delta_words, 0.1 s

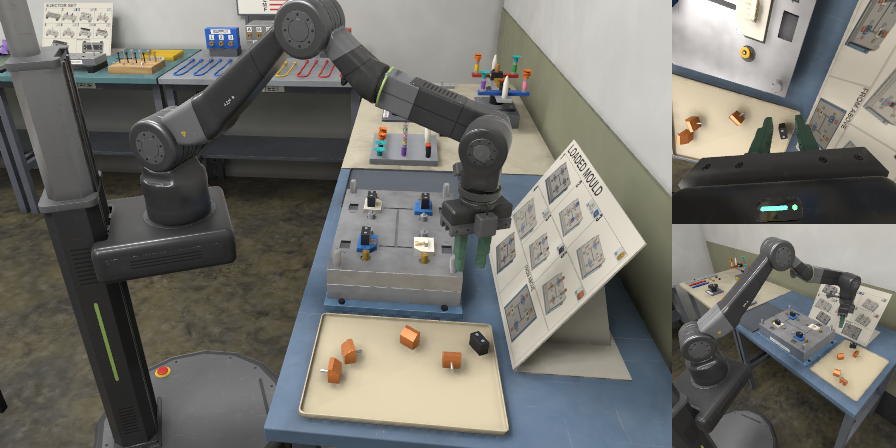R 231 551 837, -1 100 1, 97 1 25, 31. Base. Camera 687, -1 49 87, 100 2 0

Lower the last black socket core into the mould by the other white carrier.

R right 6 down 34 near 43 ccw 4 B500500500
